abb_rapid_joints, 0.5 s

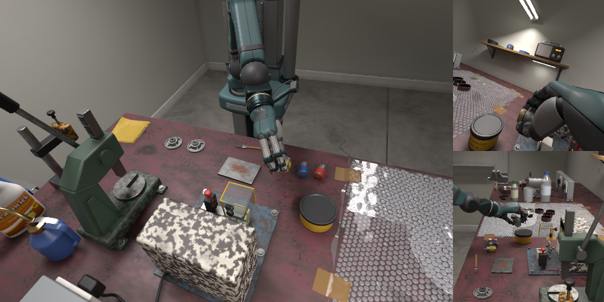R joints -28 11 109 -9 27, 609 319 1018, 35 50 -80, 90 5 43, 24, tips 15 28 124, 21 67 125, 4 67 124. Torso joints 469. Camera 1002 410 1452, -62 -37 -69, -40 91 -12
MoveAbsJ [-27.5,11.2,109.5,-8.6,27.5], vmax, fine, tool0;
g_MoveTo 23.9;
Set_thumb [15.4,27.9,123.8];
Set_index [20.8,66.7,125.2];
Set_middle [3.8,66.8,124.5];
Set_torso [468.9];

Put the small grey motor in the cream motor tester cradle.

MoveAbsJ [-21.2,8.3,118.1,-20.9,22.1], vmax, fine, tool0;
g_MoveTo 9.4;
Set_thumb [17.4,44.4,118.8];
Set_index [20.9,54.6,121.9];
Set_middle [3.8,63.6,123.2];
